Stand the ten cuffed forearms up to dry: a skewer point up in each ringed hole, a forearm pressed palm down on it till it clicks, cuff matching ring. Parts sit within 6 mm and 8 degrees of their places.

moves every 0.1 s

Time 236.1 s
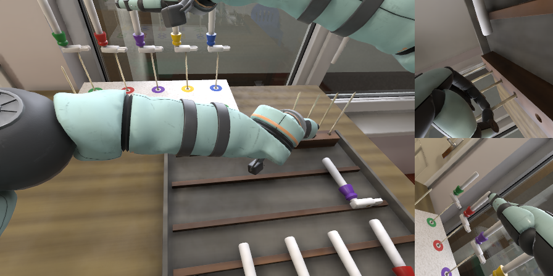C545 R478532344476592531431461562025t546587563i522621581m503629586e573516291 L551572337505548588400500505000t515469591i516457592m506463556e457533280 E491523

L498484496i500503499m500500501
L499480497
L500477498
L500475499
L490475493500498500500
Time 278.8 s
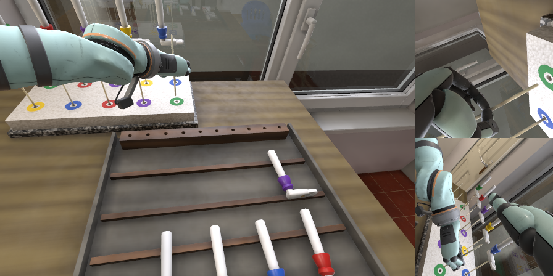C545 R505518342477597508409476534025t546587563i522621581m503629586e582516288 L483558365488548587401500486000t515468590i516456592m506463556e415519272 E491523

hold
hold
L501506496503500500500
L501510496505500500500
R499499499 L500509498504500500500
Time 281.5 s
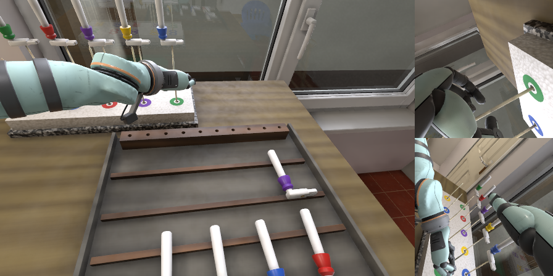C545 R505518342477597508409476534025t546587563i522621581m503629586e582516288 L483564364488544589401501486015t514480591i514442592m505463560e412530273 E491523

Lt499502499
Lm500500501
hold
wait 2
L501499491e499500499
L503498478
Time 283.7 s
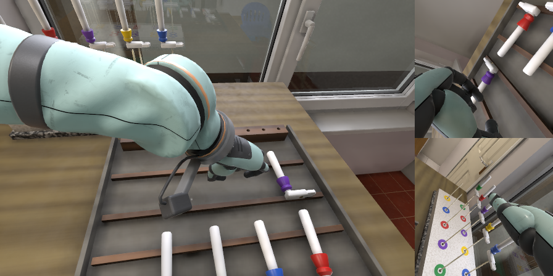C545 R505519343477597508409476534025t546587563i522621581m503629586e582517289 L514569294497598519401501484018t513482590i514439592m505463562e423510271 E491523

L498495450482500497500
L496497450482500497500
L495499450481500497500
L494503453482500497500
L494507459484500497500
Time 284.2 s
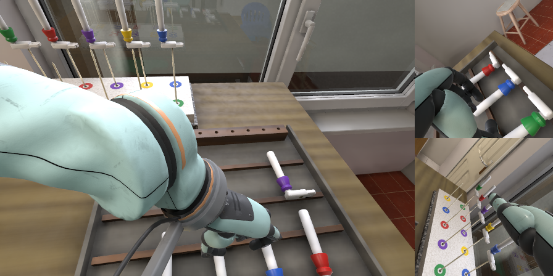C545 R505519343477597508409476534025t546587563i522621581m503629586e582517289 L513570269502599489401500483018t513482590i514439592m505463562e417510269 E491523

L496512470488500498500e494510503
L498517483492500499500
L499515492
hold
hold
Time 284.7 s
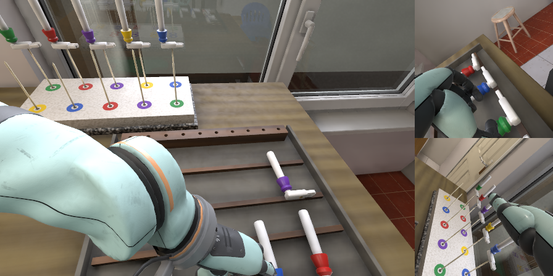C545 R505519343477597508409476534025t546587563i522621581m503629586e582517289 L511577260504597476402500483018t513482590i514439592m505463562e417514270 E491523

hold
L498510501500502499500
L497521503499503499500
L497522503
L498517501500501500500
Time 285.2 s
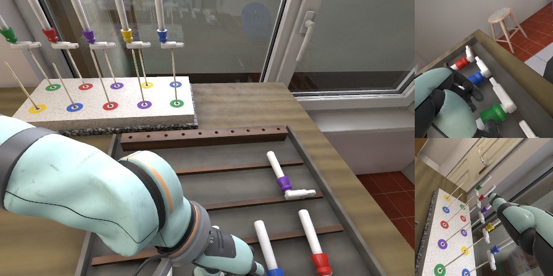C545 R505519343477597508409476534025t546587563i522621581m503629586e582517289 L511585261504597475401500486018t513482590i514439592m505463562e416520273 E491523

L500511499
L500507498
hold
hold
L500499499
hold
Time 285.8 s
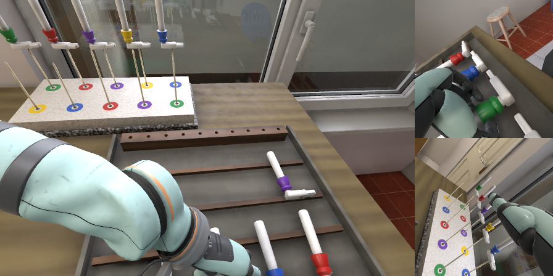C545 R505519343477597508409476534025t546587563i522621581m503629586e582517289 L511588261504597475401500486018t513482590i514439592m505463562e416523274 E491523

Lt501498500i501503500
Lt501495500i501505500
Li501505500
Li500505500
Lt499503500i500505500
Lt500502500i500501500
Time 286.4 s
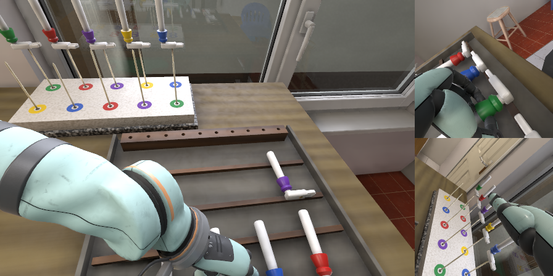C545 R505519343477597508409476534025t546587563i522621581m503629586e582517289 L511588261504597475401500486012t514479591i514445592m505463562e416523274 E491523

Lt500498499i501503498m500500499
Lt501492498i501505497m500500497
Lt501491497i501507496
Li501506497m500500497
Lt501492497i502508497m500500497
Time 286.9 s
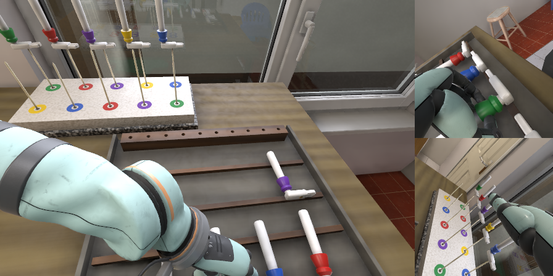C545 R505519343477597508409476534025t546587563i522621581m503629586e582517289 L511588261504597475401500486010t514477590i515447591m506463559e416523274 E491523

hold
Lm500500497
L500497499t500493498
L500485499
L498472500502500500500i500509496m500500498
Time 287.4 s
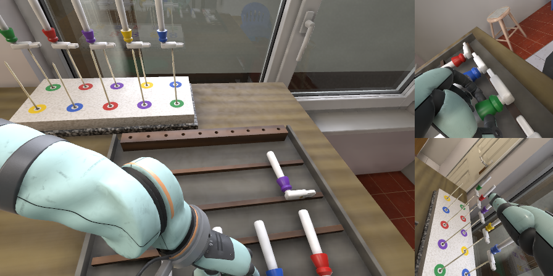C545 R505519343477597508409476534025t546587563i522621581m503629586e582517289 L511585262504597475401500486009t514476590i516446591m506463555e416521273 E491523

L488468510508500501500
L477471523514500502500
L471478532517500503500t501493497m500499499
L469484537518500503500e476494482
L469486540518500503500
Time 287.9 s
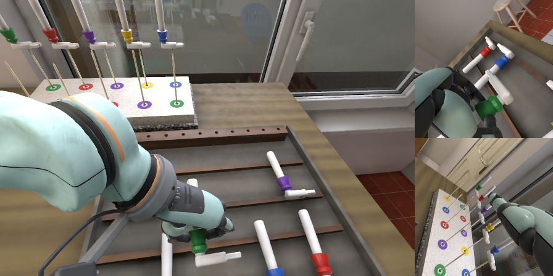C545 R505519343477597508409476534025t546587563i522621581m503629586e582517289 L499572276501600500401501486009t514477591i515446591m506462553e404513264 E491523

L470486541519500503500
L471486541519500503500
L472486541519499503500
L474485542519499503500
L476483543519500503500e493503494
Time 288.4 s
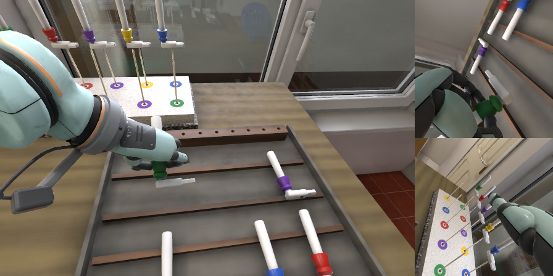C545 R505519343477597508409476534025t546587563i522621581m503629586e582517289 L483564301496594535401501486010t515477591i515446591m506462553e394515256 E491523

L478482544519500503500
L480481544519500503500
L483479543519500503500
R499498500 L485477544519499503500
R491498506502503500500 L488476544519499503500
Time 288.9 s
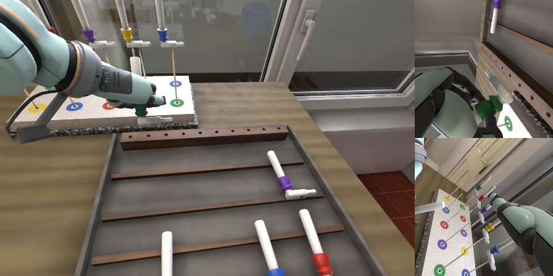C545 R504519343477597508409476534025t546587563i522621581m503629586e582517289 L471553326491576564401500486010t515477591i515446591m506462553e392517255 E491523

R480499513504505501500 L491474544520500503500
R472497520505507501500 L495472543520500502500e511503512
R466494525506510501500 L500470543519500502500
R463493527507511501500 L505468541519500503500
R463494526507510502500 L511468538520500503500
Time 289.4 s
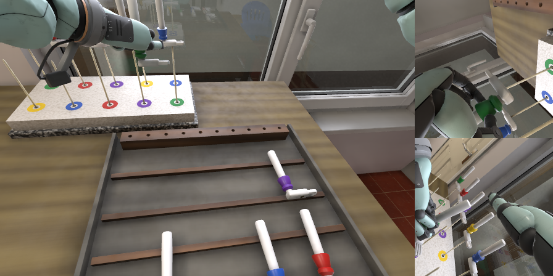C545 R489517356478596520415472545025t546587563i522621581m503629586e565514291 L469537351487548587401500486010t515477591i515446591m506462553e398518261 E491523

R467501522507509502500 L518473534519500502500
R474508518506509502500 L523482527516500502500
R484514511505507501500 L519499516511500501500
R494516504504504501500e499506504 L512512505507500500500
R498510500 L506511500504500500500
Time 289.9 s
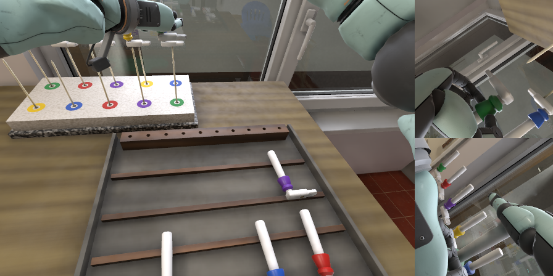C545 R477523365480593531423465553025t546587563i522621581m503629586e554516292 L477532364486526596401500485010t515477591i515446591m506462553e407524269 E491523

R500502498
R501499497
hold
hold
hold
R501498498500501500500 L501499498
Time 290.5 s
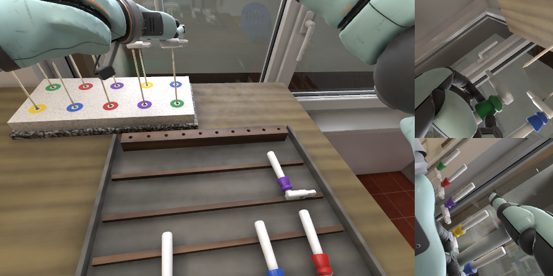C545 R476524365479593531423465553025t546587563i522621581m503629586e555516293 L477533365486525596401500485010t515477591i515446591m506462553e407526270 E491523

hold
L501499499
hold
hold
hold
